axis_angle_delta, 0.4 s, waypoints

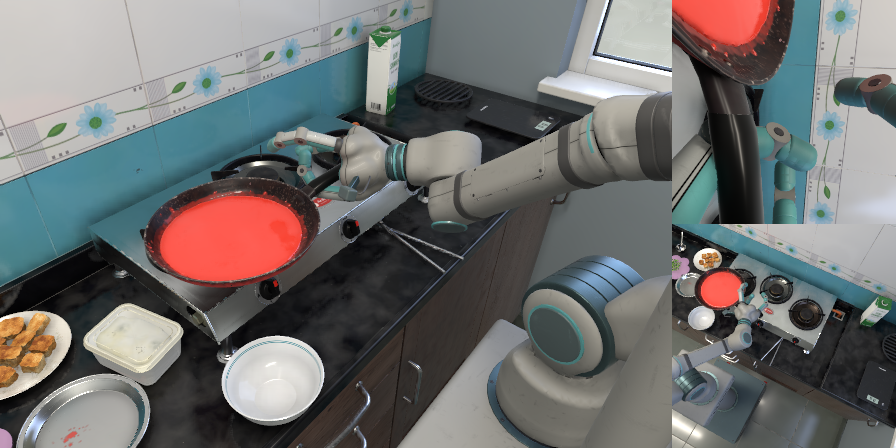R 538 -20 237, 91 35 -22, 36 -43 83, 69, tips 0 17 144, 50 29 179, -50 30 179. Camera -23 537 696, 51 -62 -60, -77 -64 1

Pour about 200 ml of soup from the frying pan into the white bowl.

position: -3.7 1.6 -0.1; rotation: 0.34 0.04 0.94 12.0; gripper: 7.3; thumb: 0.0 0.7 -0.7; index: -0.1 0.0 0.0; middle: 0.0 -0.1 0.0
